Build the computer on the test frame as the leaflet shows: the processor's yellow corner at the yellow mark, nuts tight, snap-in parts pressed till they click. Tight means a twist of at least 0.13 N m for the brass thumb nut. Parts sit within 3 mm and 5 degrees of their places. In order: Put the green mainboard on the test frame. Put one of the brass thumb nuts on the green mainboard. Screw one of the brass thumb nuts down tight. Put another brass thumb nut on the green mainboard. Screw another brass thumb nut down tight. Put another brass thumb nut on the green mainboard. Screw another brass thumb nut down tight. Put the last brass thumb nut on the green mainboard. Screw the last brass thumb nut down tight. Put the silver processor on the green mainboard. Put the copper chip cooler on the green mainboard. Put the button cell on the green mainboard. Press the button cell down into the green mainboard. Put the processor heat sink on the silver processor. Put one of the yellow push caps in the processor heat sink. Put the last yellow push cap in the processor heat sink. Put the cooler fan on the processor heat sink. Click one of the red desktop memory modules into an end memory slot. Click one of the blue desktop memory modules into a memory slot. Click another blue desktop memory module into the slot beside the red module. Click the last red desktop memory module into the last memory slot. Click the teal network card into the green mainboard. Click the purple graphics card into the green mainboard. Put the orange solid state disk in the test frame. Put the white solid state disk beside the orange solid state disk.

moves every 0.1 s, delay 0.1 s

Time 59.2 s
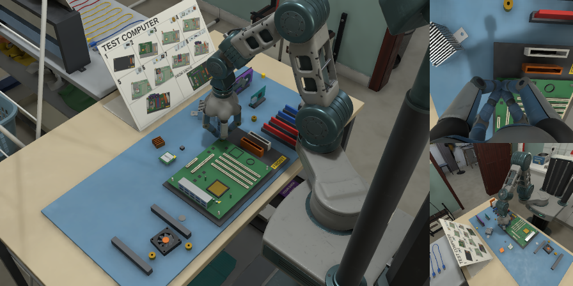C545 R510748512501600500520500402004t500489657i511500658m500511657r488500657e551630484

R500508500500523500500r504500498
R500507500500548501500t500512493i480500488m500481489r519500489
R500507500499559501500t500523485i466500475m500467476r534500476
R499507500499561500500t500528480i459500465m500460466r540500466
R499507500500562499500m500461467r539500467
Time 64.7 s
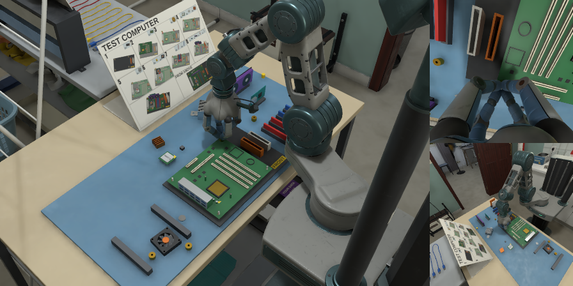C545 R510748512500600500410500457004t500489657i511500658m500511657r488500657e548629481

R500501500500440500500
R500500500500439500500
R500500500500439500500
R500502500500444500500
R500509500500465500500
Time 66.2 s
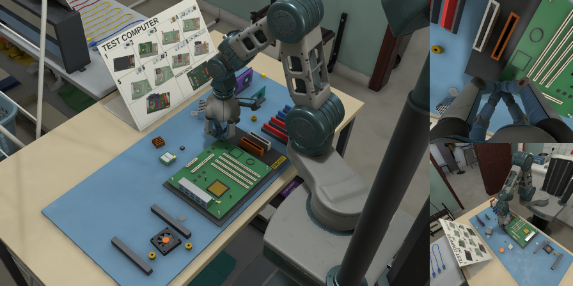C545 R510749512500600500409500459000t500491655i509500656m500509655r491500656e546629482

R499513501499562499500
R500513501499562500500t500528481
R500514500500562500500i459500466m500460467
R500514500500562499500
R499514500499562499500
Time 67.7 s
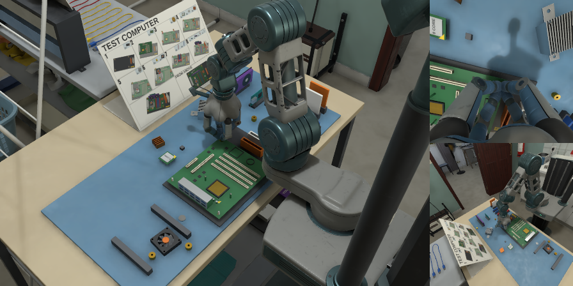C545 R510749512500600500598500521000t500491656i509500656m500509656r491500656e535629473

R499515500499563500500
R499515500499559499500
R499515499500538499500
R499515500500516500500
hold
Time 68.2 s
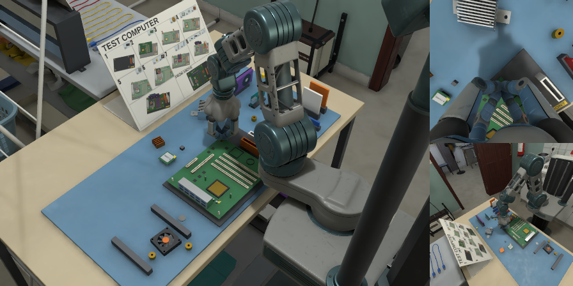C545 R510749512500600500572500431000t500491656i509500656m500509656r491500656e533630471

hold
R499507500
R500498501499501500500t500527481i460500466m500460467r539500467
R503487504499495500500t500519487i470500477m500471478r529500478
R508477509500486500500t500501496i494500493m500494493r506500493
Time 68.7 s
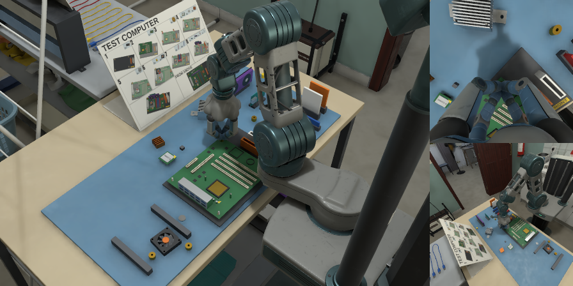C545 R510749512500600500571500429000t500491656i509500657m500509657r491500657e534629470

R516481515500473500500t500487501i512500500m500512500r488500500
R521493522500462500500t500487502i513500501m500513501r487500501
R524501526500457500500i511500502
R525504527500455500500
R525505526500453500500
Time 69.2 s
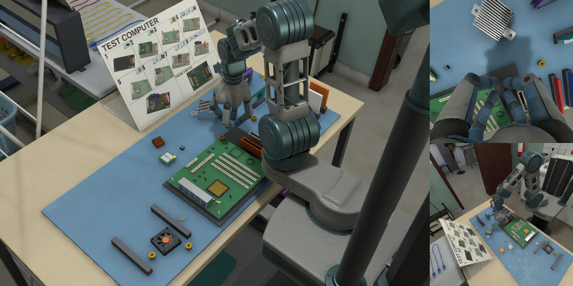C545 R519742521500600500597500475023t500478657i521500657m500521657r479500657e541628473

R525506527500453501500
R525507526500454501500
R524509525500456500500
R521511522500461500500
R517514517500469500500
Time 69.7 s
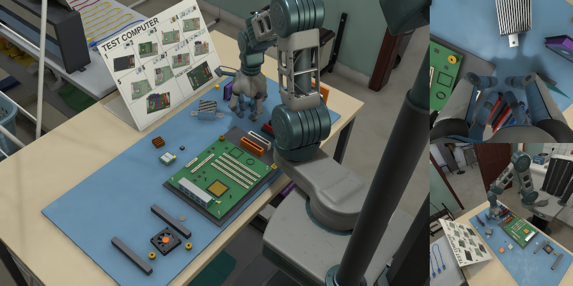C545 R532745535500600500582500557026t500477658i523500658m500523657r477500657e549630486

R511515511501480500500
R506515506501489500500
R502510502500495500500
hold
hold
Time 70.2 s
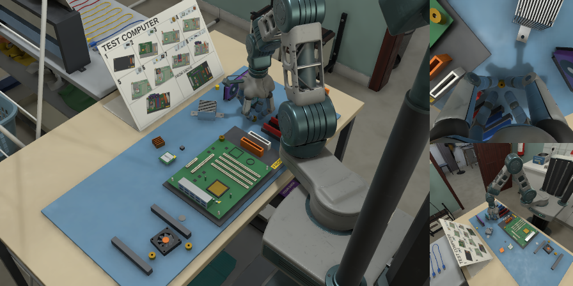C545 R537752540500600500558500581026t500477658i523500658m500523657r477500657e551633495

hold
R500505500
R501509500
R500511500
R500510500
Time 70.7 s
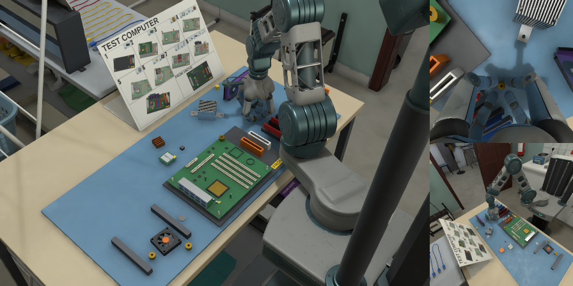C545 R537754540500600500558500581026t500477658i523500658m500523657r477500657e551634496

R500506500
hold
hold
Rt500505500i495500500m500496500r504500500
hold
Rt500505500i495500500m500496500r504500500
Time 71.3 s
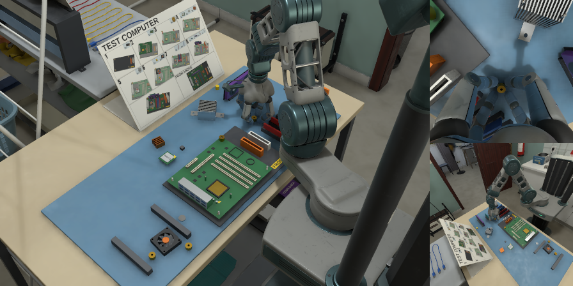C545 R537757540500600500558500581024t500479658i522500658m500522657r478500657e550635498

Rt500505500i495500500m500496500r504500500
Rt500505500i495500500m500496500r504500500
Rt500500499i499500499m500501500r504500500
R500501500t500503498i495500497m500496498r503500498
Rt500507496i490500494m500490495r509500495
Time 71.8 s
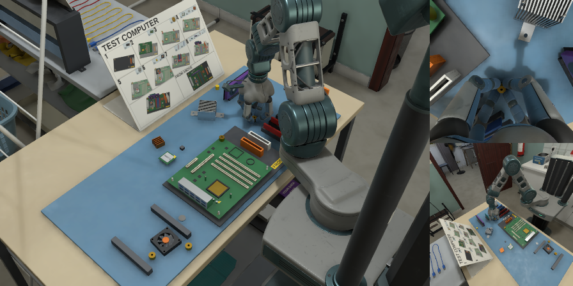C545 R537757540500600500558500581016t500484658i517500658m500518658r482500658e550635498

Rt500510495i486500493m500486493r512500493
Rt500508497i489500495m500489495r510500495
Rt500507497
hold
hold
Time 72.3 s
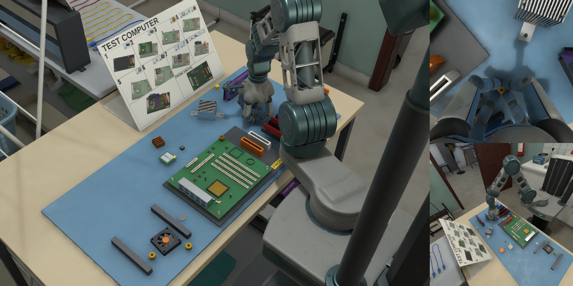C545 R537757540500600500558500581013t500485657i516500657m500517657r484500657e550635498

R500491499
R501481496501498500500
R502476484501489500500
R503477470500478500500
R504481455499467500500
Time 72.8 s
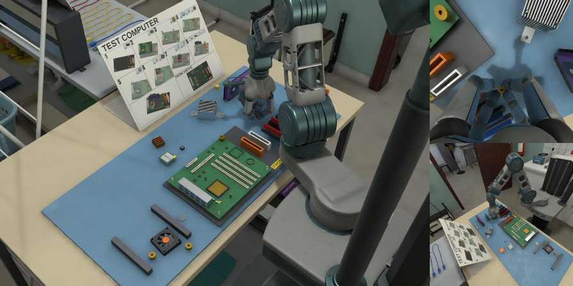C545 R538751537500600501553499585013t500485657i516500657m500517657r484500657e552631492

R505485447499462500500t500508496i487500494m500487494r512500494
R504491459499470499500t500509496i486500493m500485493r513500494
R502496477499482499500t500510495i485500492m500485492r514500493e494498475
R500499487499489500500e476500479
R500498486499490500500e473500478
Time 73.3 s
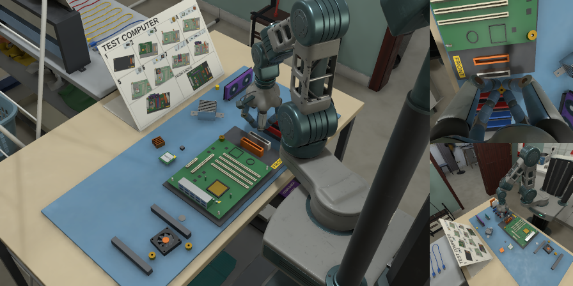C545 R540744517500600501503499600013t500485657i515500657m500517657r484500657e556626471

R501497485500490499500e481500480
R502498486500491499500e488500482
R502498487500491499500e489500484
R502498487500490500500e490500484
R502498486500490500500e491500484
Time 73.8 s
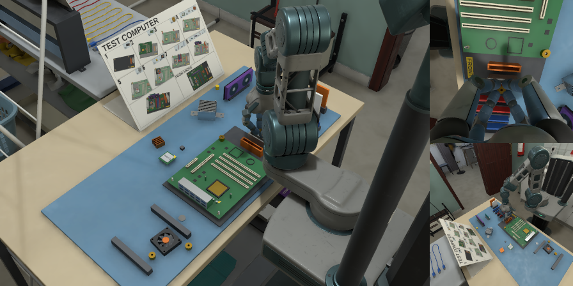C545 R540743510500600500485500599013t500485657i515500657m500517657r484500657e547625460

R502497478500485500500e488500475
R503495466500476499500e484500461
R503495457500469499500e485500454
R504499456499468499500e490500457
R505504460499471499500
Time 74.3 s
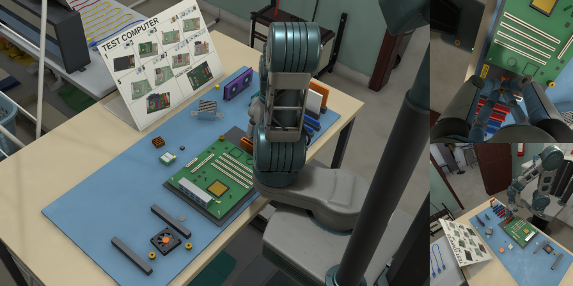C545 R541741495500600501450499587013t500485657i515500657m500517657r484500657e540625443

R504511472500480499500
R502515485500489500500
R501511495
R500504499
R500500499500500499500
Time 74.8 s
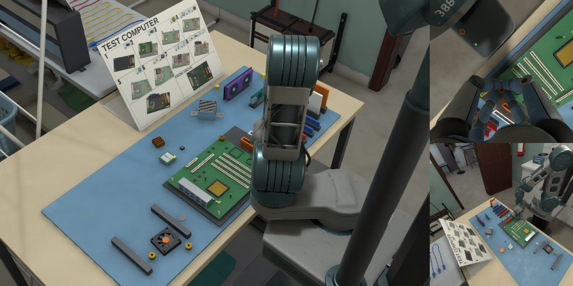C545 R543746483499600500425499567013t500485657i515500657m500517657r484500657e539626436

R500500500
R500500501
Ri486501493m500485492r514501493
hold
R500502500
R501505500
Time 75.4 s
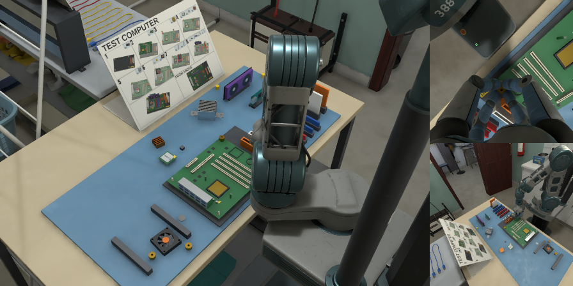C545 R543746482500600500425500566013t500485657i515500657m500517657r484500657e539626436

R501508499499501500500
R501508499
R500506500500500500500
R500503500
Rt500509496i486501493m500484492r514501493
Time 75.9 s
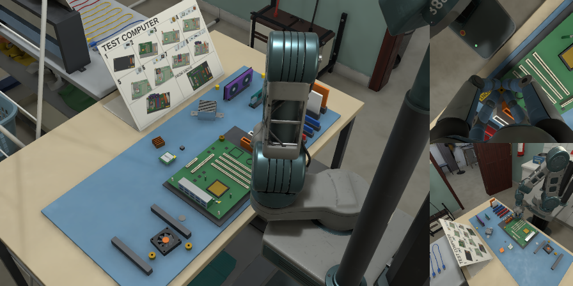C545 R543749482500600499426501567013t500485657i515500657m500517657r484500657e539627439

Ri486501493r514501493
Ri486501493r514501493
R500501500i486501493r514501493
R500503500i486501493r514501493e502503500
R500504500i486501493r514501493
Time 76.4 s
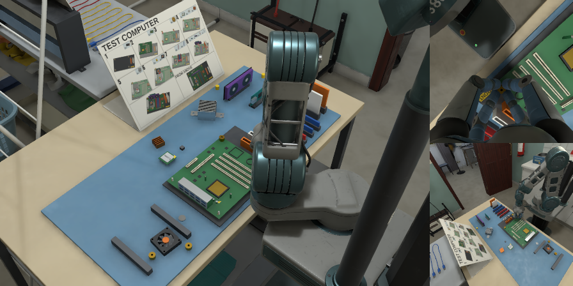C545 R543750482500600500426500567013t500485657i515500657m500517657r484500657e540627440

Ri486501493r514501492
hold
R500501500
hold
Rt500505497i492501496m500491495r508501496
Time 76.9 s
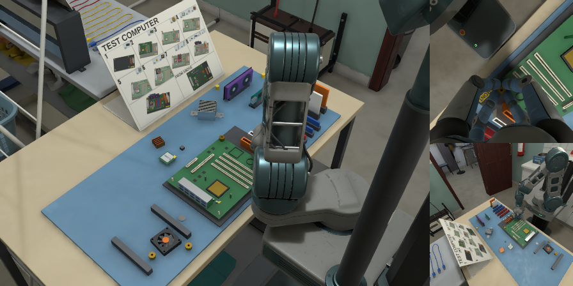C545 R543751482500600500426500567013t500485657i515500657m500517657r484500657e540627440

Rt500501500i499500500m500499500r501500500
Rt500498500i502500500m500502500r498500500
Rt500496500i504500500m500504500r496500500
Rt500496500i504500500m500504500r496500500
Rt500497500i503500500m500503500r497500500
Rt500497500i502500500m500501500r499500500
hold
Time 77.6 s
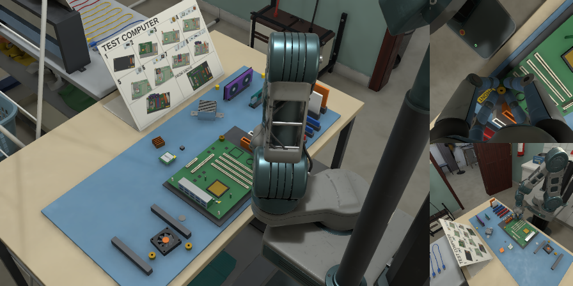C545 R543751482500600500426500567022t500480658i520500658m500521657r479500657e540627440

R500495501i501500500
R500485501
R499482501500490500500t500505500i495500500m500495500r504500501e503500479
R499490500500469500500e505503485
R500498499500452500500t500505500i495500500m500495500r504500500
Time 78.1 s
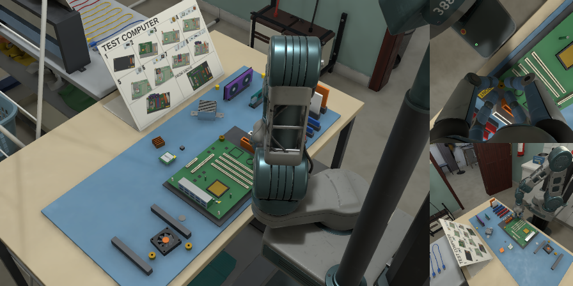C545 R543746483500600500422500563022t500479658i520500658m500521657r479500657e540627435

R501500501500446500500t500505500i495500500m500495500r506500500
R500500501500445500500t500505500i495500500m500495500r506500500
R500500500500445500500t500506500i495500500m500495500r505500500
R500501500500446500500t500506500i494500500m500495500r506500500
R500501500500446500500t500506500i494500500m500495500r506500500
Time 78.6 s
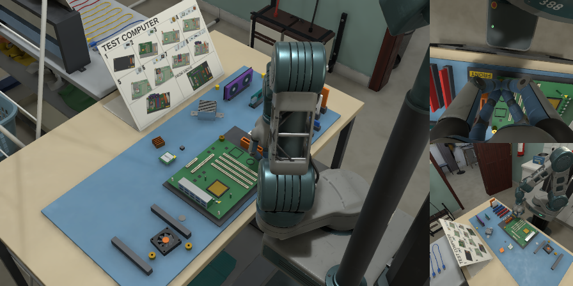C545 R543746482500600500404500472006t500488658i513500658m500513658r487500658e542628433

R500500500501445500500t500506499i493500499m500494499r507500499
R500500500501445500500t500504498i495500498m500496499r505500498
R500503500500456500500t500508496i490500495m500492496r509500495
R500508500500477500500
R500509501500504500500m500492496
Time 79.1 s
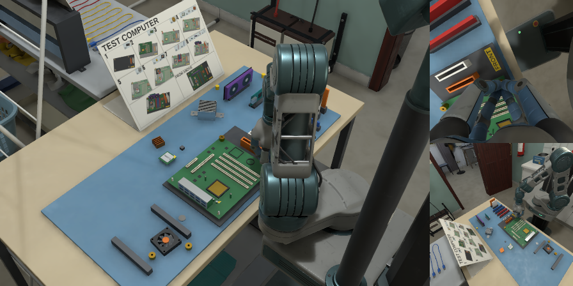C545 R543746482500600500467500406003t500490659i511500659m500511659r489500659e543629433

R500505500500534500500r509500496
R500504500500554500500t500516491i477500487m500479488r523500487
R500504499500561500500t500527483i463500473m500464474r537500473e500501503
R499504499500562500500t500533476i455500461m500457462r545500461e499501503
R499504500500562500500e498500505
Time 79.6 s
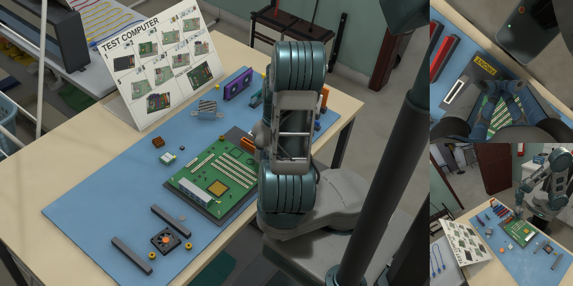C545 R543748483500600500420500441000t500491659i510500659m500509658r490500659e542629434

R499504500499562500500m500458463e498500505
R499504500500562501500r543500462
R499504500500562501500
R499504500500561500500e500501504
R499504501500561500500e501502504
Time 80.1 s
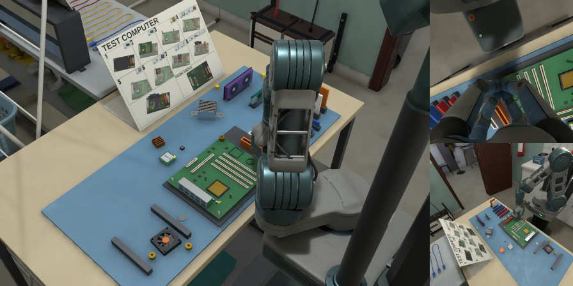C545 R543748482500600500412500547000t500492658i509500658m500509658r491500658e541628435

R499504501500562501500e502502503
R499504501500562501500e501502503
R499504501500562500500e500501504
R499504501500562500500e500501504
R500504501500562500500e500501503
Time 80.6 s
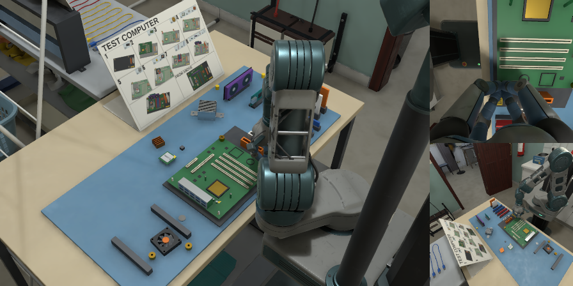C545 R543748482500600500504500600000t500492658i509500658m500509658r491500658e541628435

R500504501501562500500e500501503
R500504501501562500500e500500503
R500504501501561500500e500501503
R500504501500562500500e500501503
R500504501500562500500e500502503
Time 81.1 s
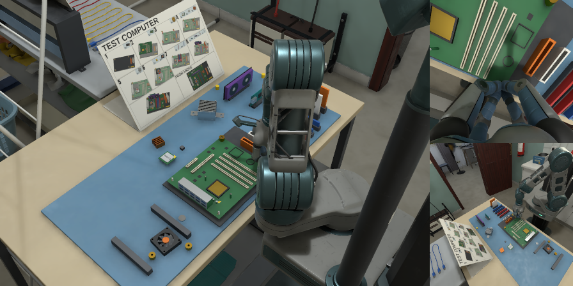C545 R543748482500600500591500541000t500492658i509500658m500509658r491500658e541628435

R500505501500562500500e501502502
R500505500500562500500
R500505500500562500500
R500505500500562500500e500501503
R500505500500562499500e501502503
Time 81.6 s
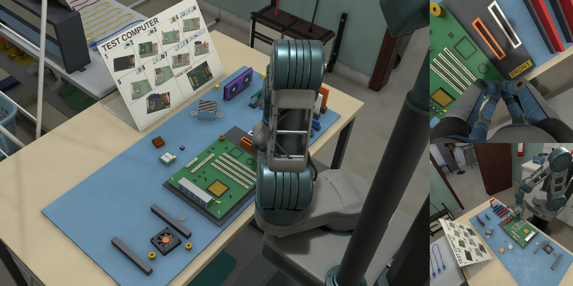C545 R543748483500600500576500435000t500492658i509500658m500509658r491500658e541628435

R500505500500550499500
R500505500499527500500
hold
R500504500500502500500
hold
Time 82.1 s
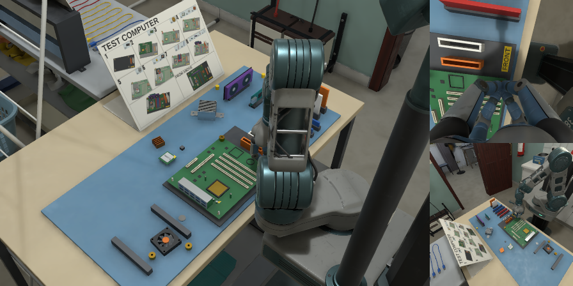C545 R543748483500600500518500402000t500492658i509500658m500509658r491500658e541628436

hold
R500498500
R500493500500497500500
R500493500500477500500
R500497500500456500500
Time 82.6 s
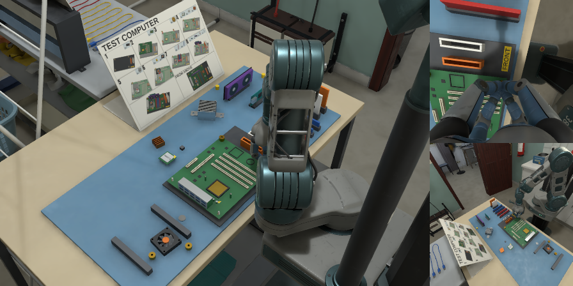C545 R543746483500600500520500402000t500492658i509500658m500509658r491500658e541628434

R500500500500446500500
R500501500500444500500
R500500500500444500500e504503498
R500500500500443500500
R500500499500443500500t500527481i462500469m500464471r537500470
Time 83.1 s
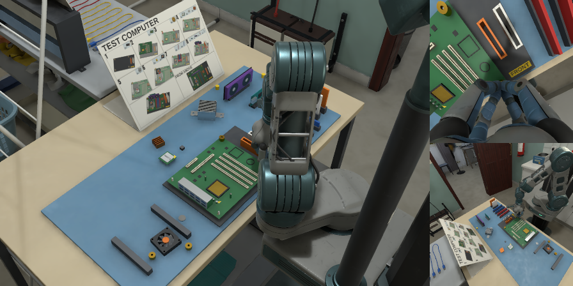C545 R543746483500600500590500457000t500492658i509500658m500509658r491500658e542628433

R500500500500444500500t500521486i470500478m500472479r530500478
R500500501500444500500t500515490i478500485m500480486r521500485
R500500500500444500500t500509495i487500492m500489493r512500492
R500501500500443500500t500504497i494500496m500496497r505500496
R500501500500443500500i494500496m500496497r505500497
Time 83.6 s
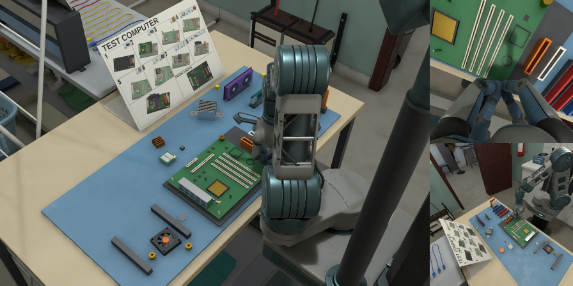C545 R543746482500600500582500557000t500491658i510500658m500510658r490500658e543629432

R501500500500444500500i494500496
R500500500500444500500t500505498
R500500500500444500500i494500497
R500500500500443500500t500504498e497499501
R500500500500443500500
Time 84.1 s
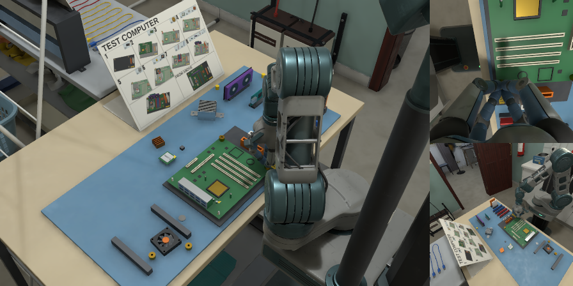C545 R543746482500600500492500600002t500490658i511500658m500511657r489500658e544630431

R499501501500444500500
R500500500500444500500i494500497r505500497
R501500500500444500500
R500500500500444500500e498498501
R500500500500443500500m500495498
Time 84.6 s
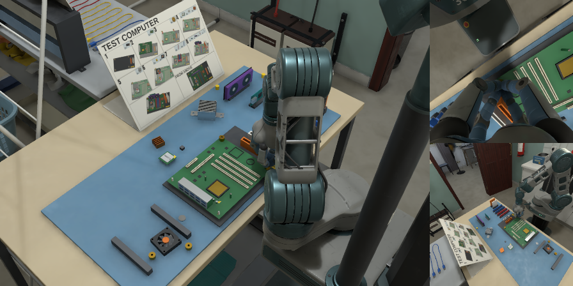C545 R543746483500600500410500543002t500490658i511500658m500511657r488500658e544630432

R500500501501443500500
R500500500501444500500i495500497e499499500
R500500500500444500500
R500501500500443499500
R501500499500443500500
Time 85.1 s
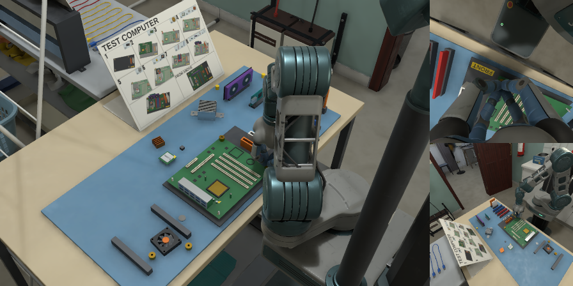C545 R543746483500600500418500443002t500490658i512500658m500511658r488500658e544629432

R500501499500448500500r505500497
R500506501500467500500t500503497
R500509501501492500500
R500507500500523500500t500503498
R500503500500548500500
